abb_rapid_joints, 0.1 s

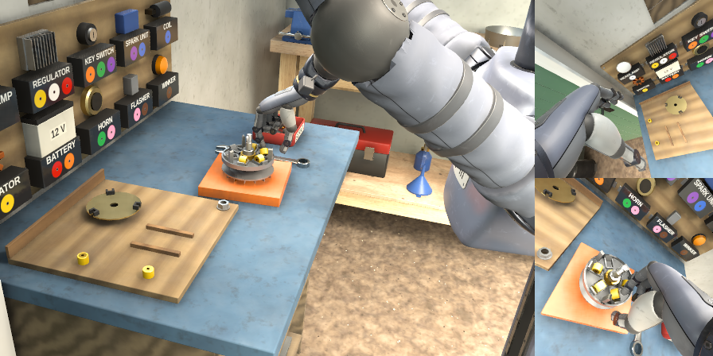R joints 122 49 -121 132 63 -74 99, 471 -184 90, 0 1 -100, 98 -20 0, 18, tips 15 23 125, 15 70 126, 6 43 74, -10 40 66, -21 39 60. L joints 125 21 -75 66 -100 104 -132, 580 119 443, 0 0 -100, -100 -9 0, 96, tips 15 12 123, 21 -106 124, 4 -106 125, -13 -107 122, -28 -104 102. Torso joints 605. Base. Camera 331 877 570, 12 -88 -46, -98 -17 6
T_ROB_R: MoveAbsJ [121.7,48.6,-121.3,131.6,62.8,-73.6,99.2], vmax, fine, tool0;
T_ROB_R: g_MoveTo 18.0;
T_ROB_R: Set_thumb [14.9,23.5,124.6];
T_ROB_R: Set_index [14.6,69.7,125.6];
T_ROB_R: Set_middle [6.5,43.2,74.0];
T_ROB_R: Set_ring [-10.0,40.0,65.8];
T_ROB_R: Set_little [-21.4,39.2,59.7];
T_ROB_L: MoveAbsJ [125.0,20.6,-75.5,65.7,-99.5,104.0,-132.1], vmax, fine, tool0;
T_ROB_L: g_MoveTo 96.0;
T_ROB_L: Set_thumb [15.1,12.0,123.1];
T_ROB_L: Set_index [21.1,-105.6,124.2];
T_ROB_L: Set_middle [4.0,-106.2,125.3];
T_ROB_L: Set_ring [-12.5,-106.9,121.5];
T_ROB_L: Set_little [-28.1,-104.4,102.2];
Set_torso [604.8];
Set_base [0.0,0.0,0.0];

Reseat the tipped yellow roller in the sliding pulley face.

T_ROB_R: MoveAbsJ [121.1,48.3,-121.3,131.8,62.3,-73.6,99.9], vmax, fine, tool0;
T_ROB_R: g_MoveTo 17.7;
T_ROB_R: Set_thumb [14.9,23.6,124.6];
T_ROB_R: Set_index [14.5,69.7,125.7];
T_ROB_R: Set_middle [6.4,43.2,74.1];
T_ROB_R: Set_little [-21.2,39.5,59.3];
